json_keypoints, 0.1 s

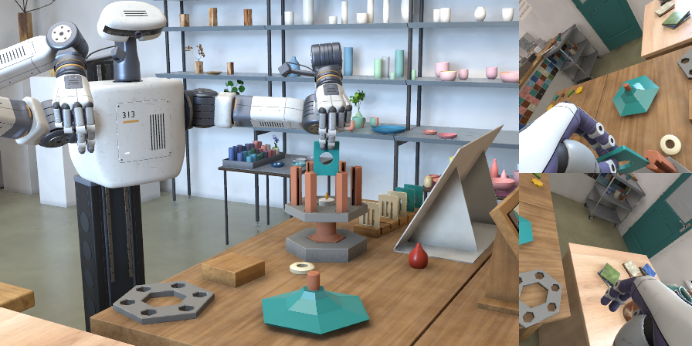R 452 -312 319, 0 0 -100, 93 -36 0, 67, tips 15 6 124, 24 88 125, 7 88 126, -10 41 66, -21 39 59. L 617 198 277, 6 -4 -100, -81 59 -7, 2, tips 15 -36 124, 24 -51 125, 6 -54 125, -10 -43 56, -22 -42 51. Base. Camera 1775 -895 547, -77 60 -21, 62 79 -2
{"right": {"points": [452.4, -312.3, 439.4, 411.4, -296.0, 319.6, 492.8, -327.7, 319.3], "thumb": [14.8, 5.7, 124.1], "index": [23.9, 88.3, 125.2], "middle": [6.5, 87.9, 125.6], "ring": [-9.5, 40.5, 65.6], "little": [-20.9, 38.8, 59.5]}, "left": {"points": [610.5, 202.5, 396.8, 608.7, 204.3, 276.4, 626.1, 191.6, 277.8], "thumb": [15.1, -35.9, 123.8], "index": [24.1, -50.9, 125.5], "middle": [6.3, -54.0, 125.0], "ring": [-9.9, -42.5, 55.8], "little": [-21.7, -41.7, 50.7]}, "base": [0.0, 0.0, 0.000]}

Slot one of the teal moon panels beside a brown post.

{"right": {"points": [452.3, -312.3, 439.5, 411.1, -295.9, 319.6, 492.9, -327.7, 319.3], "thumb": [14.9, 5.5, 124.1], "index": [23.9, 88.5, 125.2], "middle": [6.5, 87.9, 125.2], "ring": [-9.6, 40.6, 65.6], "little": [-20.6, 38.7, 59.5]}, "left": {"points": [610.1, 202.8, 392.4, 608.9, 204.1, 272.0, 625.0, 192.3, 273.4], "thumb": [17.7, -46.7, 120.3], "index": [21.7, -42.8, 122.2], "middle": [5.6, -50.2, 123.5], "ring": [-10.4, -42.1, 56.0], "little": [-21.3, -41.7, 50.7]}}
